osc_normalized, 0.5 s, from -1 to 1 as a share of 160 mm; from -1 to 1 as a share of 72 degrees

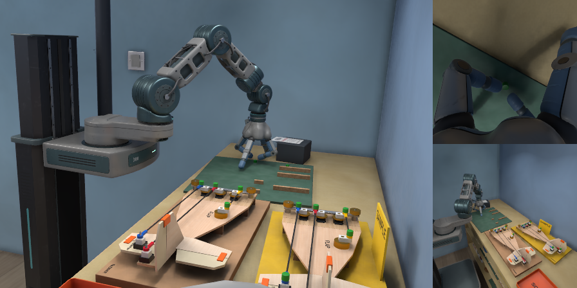R 450 383 809, 0 0 -100, 99 -13 0, 19, tips 0 -19 128, 124 0 138, 0 19 128, -124 0 138. Base. Camera 848 -1126 1254, -34 91 -24, 93 35 4

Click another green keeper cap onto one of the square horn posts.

[0.001, 0.000, -0.053, 0.000, 0.000, 0.000, 0.78, 0.000, 0.015, 0.002, 0.000, 0.000, 0.000, 0.000, -0.014, 0.002, 0.000, 0.000, 0.000, 0.000, 0.000, 0.000]
